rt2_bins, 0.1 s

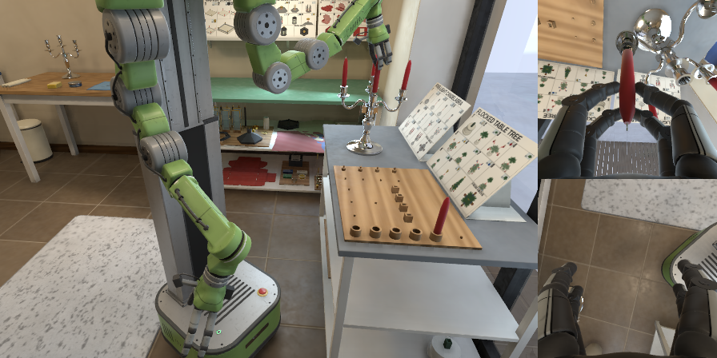R 340 -328 678, -20 -34 -92, -75 66 -8, 126, tips 18 -74 147, 18 74 147, -18 74 147, -18 -74 147. L 280 714 1144, 23 28 -93, -71 71 3, 15, tips 19 15 146, 18 -16 146, -18 -6 143, -18 7 143. Base. Camera 816 -596 1379, -57 66 -49, 76 65 -1

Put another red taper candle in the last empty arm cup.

0 128 128 128 128 128 128 0 128 128 128 128 128 128 128 128 128 128 128 128 128 128 126 129 129 128 253 128 128 128 128 128 128 128 128 128 128 128 128 128 128 128
